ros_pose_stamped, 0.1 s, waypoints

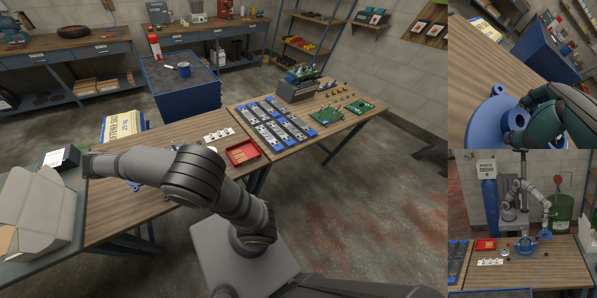R 446 293 143, 0 0 -100, 92 -39 0, 33, tips 13 14 104, 20 59 105, 6 60 105. Base. Camera 8 126 660, 56 -28 -78, -45 -89 0
pose: {position: {x: 0.4456, y: 0.2927, z: 0.1428}, orientation: {x: -0.833, y: -0.553, z: 0.002, w: 0.001}}
gripper: {position: 0.0334}
thumb: {thumb_x: 0.0127, thumb_y: 0.0136, thumb_z: 0.1044}
index: {index_x: 0.0199, index_y: 0.0592, index_z: 0.1050}
middle: {middle_x: 0.0057, middle_y: 0.0601, middle_z: 0.1050}
base: {forward: 0.0000, left: 0.0000, turn_left: 0.000}

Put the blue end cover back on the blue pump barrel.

pose: {position: {x: 0.4624, y: 0.2378, z: 0.1931}, orientation: {x: -0.765, y: -0.644, z: 0.004, w: 0.000}}
gripper: {position: 0.0192}
thumb: {thumb_x: 0.0166, thumb_y: 0.0516, thumb_z: 0.0904}
index: {index_x: 0.0182, index_y: 0.0403, index_z: 0.0990}
middle: {middle_x: 0.0048, middle_y: 0.0420, middle_z: 0.0979}
base: {forward: -0.0004, left: -0.0008, turn_left: 0.000}
